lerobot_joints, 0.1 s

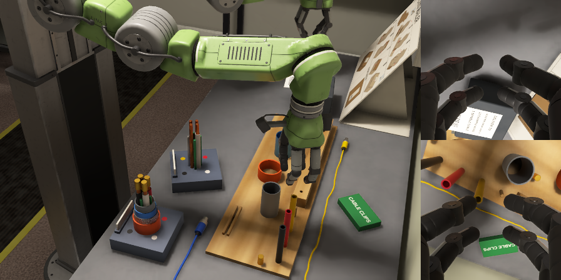R joints -16 25 33 39 41 -121 -73, 598 -44 966, -1 0 -100, -66 75 1, 25, tips 18 -21 146, 18 21 147, -18 20 147, -18 -20 147. L joints 54 37 -28 101 123 144 -76, 355 575 957, 0 -1 -100, 82 58 0, 15, tips 18 16 147, 18 -15 147, -18 -15 147, -18 15 147. Torso joints 842. Base. Camera 871 -772 1626, -44 66 -61, 83 55 0
{"right_j1.pos": -16.4, "right_j2.pos": 25.2, "right_j3.pos": 32.6, "right_j4.pos": 39.3, "right_j5.pos": 41.5, "right_j6.pos": -120.8, "right_j7.pos": -73.4, "right_grip.pos": 20, "right_thumb_x.pos": 18.2, "right_thumb_y.pos": -20.8, "right_thumb_z.pos": 146.5, "right_index_x.pos": 18.4, "right_index_y.pos": 20.6, "right_index_z.pos": 146.8, "right_middle_x.pos": -18.4, "right_middle_y.pos": 19.9, "right_middle_z.pos": 146.7, "right_ring_x.pos": -18.4, "right_ring_y.pos": -20.4, "right_ring_z.pos": 146.6, "left_j1.pos": 54.4, "left_j2.pos": 37.5, "left_j3.pos": -27.5, "left_j4.pos": 101.0, "left_j5.pos": 123.2, "left_j6.pos": 144.4, "left_j7.pos": -76.3, "left_grip.pos": 12, "left_thumb_x.pos": 18.4, "left_thumb_y.pos": 15.5, "left_thumb_z.pos": 146.6, "left_index_x.pos": 18.4, "left_index_y.pos": -15.4, "left_index_z.pos": 146.8, "left_middle_x.pos": -18.4, "left_middle_y.pos": -15.4, "left_middle_z.pos": 146.8, "left_ring_x.pos": -18.4, "left_ring_y.pos": 15.4, "left_ring_z.pos": 146.8, "t1.pos": 841.8, "forward.pos": 0.0, "left.pos": 0.0, "turn_left.pos": 0.0}

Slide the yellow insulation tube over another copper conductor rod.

{"right_j1.pos": -15.9, "right_j2.pos": 31.0, "right_j3.pos": 25.7, "right_j4.pos": 36.8, "right_j5.pos": 37.5, "right_j6.pos": -114.2, "right_j7.pos": -81.5, "right_grip.pos": 20, "right_thumb_x.pos": 18.2, "right_thumb_y.pos": -20.8, "right_thumb_z.pos": 146.7, "right_index_x.pos": 18.4, "right_index_y.pos": 20.8, "right_index_z.pos": 147.0, "right_middle_x.pos": -18.4, "right_middle_y.pos": 20.1, "right_middle_z.pos": 146.8, "right_ring_x.pos": -18.4, "right_ring_y.pos": -20.0, "right_ring_z.pos": 146.8, "left_j1.pos": 54.4, "left_j2.pos": 37.5, "left_j3.pos": -27.6, "left_j4.pos": 101.1, "left_j5.pos": 123.1, "left_j6.pos": 144.5, "left_j7.pos": -76.5, "left_grip.pos": 12, "left_thumb_x.pos": 18.4, "left_thumb_y.pos": 16.2, "left_thumb_z.pos": 145.9, "left_index_x.pos": 18.4, "left_index_y.pos": -15.7, "left_index_z.pos": 146.9, "left_middle_x.pos": -18.4, "left_middle_y.pos": -15.7, "left_middle_z.pos": 146.9, "left_ring_x.pos": -18.4, "left_ring_y.pos": 15.7, "left_ring_z.pos": 146.9, "t1.pos": 841.8, "forward.pos": 0.0, "left.pos": 0.1, "turn_left.pos": 0.0}
